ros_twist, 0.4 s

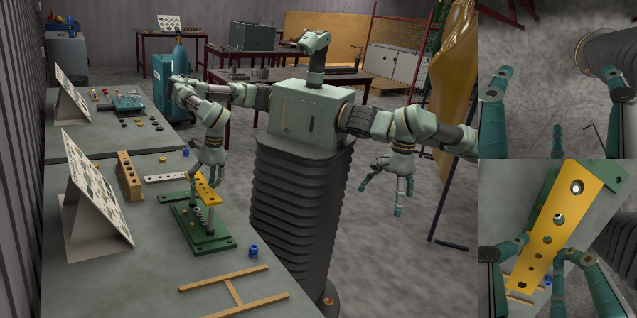R 492 -106 163, -3 -7 -100, -87 50 -1, 31, tips 0 -57 146, 5 5 145, -5 5 146. L 291 404 228, 0 0 -100, 0 -100 0, 142, tips 0 82 147, 71 -41 147, -71 -41 147. Base. Camera 1349 572 753, -76 -51 -41, -58 81 7

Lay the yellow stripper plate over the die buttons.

right_twist: {linear: {x: 0.002, y: -0.004, z: -0.085}, angular: {x: 0.00, y: 0.00, z: 0.00}}
right_gripper: {position: 0.039}
right_thumb: {thumb_x: 0.000, thumb_y: 0.000, thumb_z: 0.000}
right_index: {index_x: 0.000, index_y: 0.000, index_z: 0.000}
right_middle: {middle_x: 0.000, middle_y: 0.000, middle_z: 0.000}
left_twist: {linear: {x: -0.001, y: -0.001, z: 0.001}, angular: {x: 0.00, y: 0.00, z: 0.00}}
left_gripper: {position: 0.142}
left_thumb: {thumb_x: 0.000, thumb_y: 0.000, thumb_z: 0.000}
left_index: {index_x: 0.000, index_y: 0.000, index_z: 0.000}
left_middle: {middle_x: 0.000, middle_y: 0.000, middle_z: 0.000}
cmd_vel: {linear: {x: 0.000, y: 0.000}, angular: {z: 0.000}}
